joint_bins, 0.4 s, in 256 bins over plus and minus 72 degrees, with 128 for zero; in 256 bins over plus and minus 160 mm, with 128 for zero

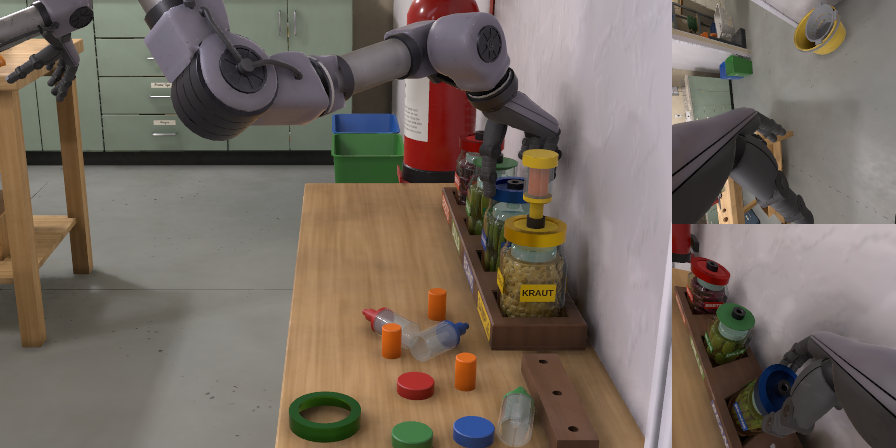R joints 6 33 92 26 -61 14, 514 -488 145, 0 1 -100, 98 -19 0, 67, tips 15 6 125, 24 87 126, 5 88 125, -12 42 56, -28 39 51. L joints -16 15 124 -20 -101 -1, 274 436 180, -48 48 -73, -87 -29 39, 96, tips 15 12 123, 26 -105 124, 5 -106 125, -16 -106 122, -40 -102 103. Torso joints 738. Base. Camera -479 -1228 507, 63 70 -33, 74 -67 0

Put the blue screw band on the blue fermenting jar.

143 104 112 66 97 205 137 129 128 127 128 128 128 128 128 128 128 129 127 128 129 127 128 128 128 128 128 128 255 128 128 128 128 128 128 128 128 128 128 128 128 128 128 128 128 128 128 128
